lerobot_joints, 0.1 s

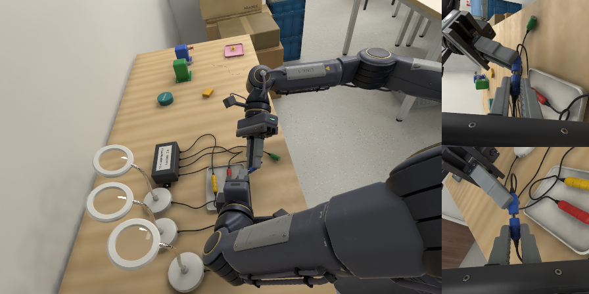R joints -21 93 75 38 147 -77 148, 420 329 74, -55 67 -50, 78 20 -60, 12. L joints 74 18 21 107 53 70 -42, 402 379 83, 63 -68 -37, -28 24 -93, 12. Torso joints 378. Camera 128 578 576, 59 -33 -74, -62 -77 -15
{"right_j1.pos": -20.5, "right_j2.pos": 92.5, "right_j3.pos": 74.8, "right_j4.pos": 37.7, "right_j5.pos": 147.3, "right_j6.pos": -77.0, "right_j7.pos": 147.9, "right_grip.pos": 11, "left_j1.pos": 73.6, "left_j2.pos": 17.9, "left_j3.pos": 21.2, "left_j4.pos": 107.5, "left_j5.pos": 52.6, "left_j6.pos": 69.7, "left_j7.pos": -42.4, "left_grip.pos": 11, "t1.pos": 378.2}

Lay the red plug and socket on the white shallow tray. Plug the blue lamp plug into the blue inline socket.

{"right_j1.pos": -20.8, "right_j2.pos": 92.6, "right_j3.pos": 74.9, "right_j4.pos": 37.6, "right_j5.pos": 147.4, "right_j6.pos": -76.6, "right_j7.pos": 147.9, "right_grip.pos": 0, "left_j1.pos": 73.3, "left_j2.pos": 18.0, "left_j3.pos": 21.3, "left_j4.pos": 107.9, "left_j5.pos": 52.6, "left_j6.pos": 69.4, "left_j7.pos": -42.5, "left_grip.pos": 0, "t1.pos": 378.2}
